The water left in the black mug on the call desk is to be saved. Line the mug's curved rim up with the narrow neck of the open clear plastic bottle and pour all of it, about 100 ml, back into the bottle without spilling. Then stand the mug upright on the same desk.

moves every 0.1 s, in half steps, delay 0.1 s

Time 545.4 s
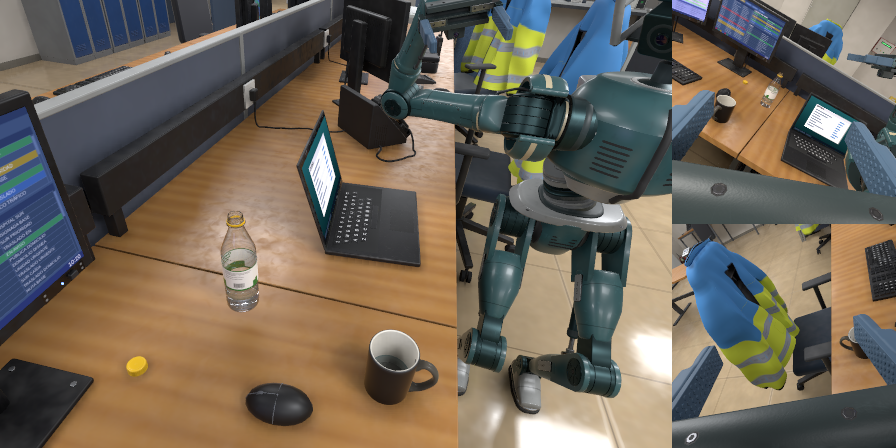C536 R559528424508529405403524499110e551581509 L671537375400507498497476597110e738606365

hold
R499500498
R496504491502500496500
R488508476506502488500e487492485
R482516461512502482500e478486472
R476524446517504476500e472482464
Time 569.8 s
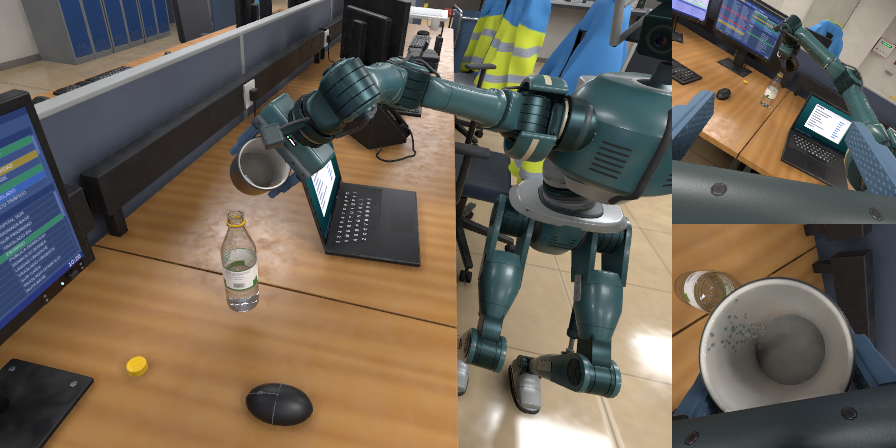C536 R476576389438573529432432528077e538553442 L671537375400507498497476597110e738606365

R553518468471520491500
R553518468471522491500
R553520468471522491500
R554520465471520493500
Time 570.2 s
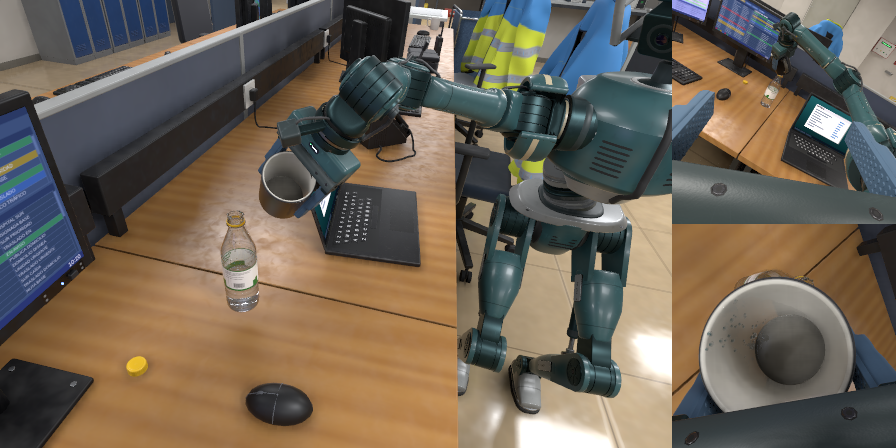C536 R488581382448583520434446552077e538552442 L671537375400507498497476597110e738606365

R554522462471522493500
R554522459471522493500
R556522458472522495500
R556524458472524498500
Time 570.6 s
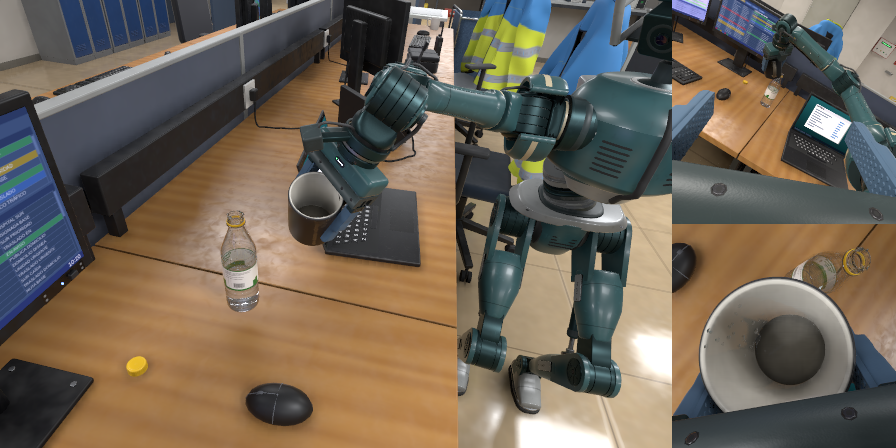C536 R499586374454588509442463572077e538555442 L671537375400507498497476597110e738606365

R554526455471524501500
R554528452471524501500
R556532451472524502500
R556536451473524504500
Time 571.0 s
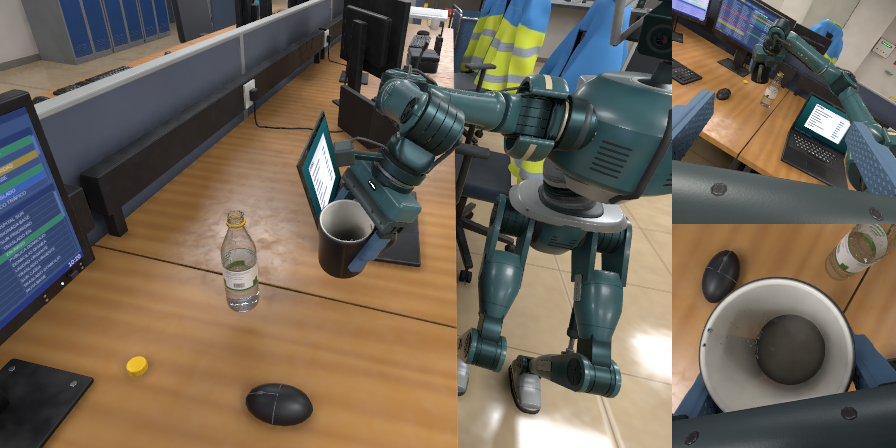C536 R511592364455589497456480588077e537557440 L671537375400507498497476597110e738606365

R555544449473524504500
R555552449475526503500e510506469
R551566454481526504500
R546580461490524502500
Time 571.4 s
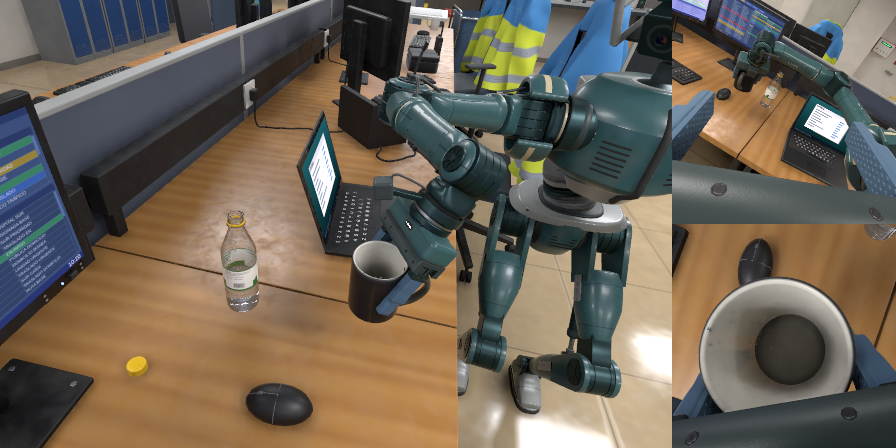C536 R523603353451586490474497597077e539559435 L671537375400507498497476597110e738606365

R536594472497520502500
R525598480498516501500
R518596487500510500500
R513588491500504500500
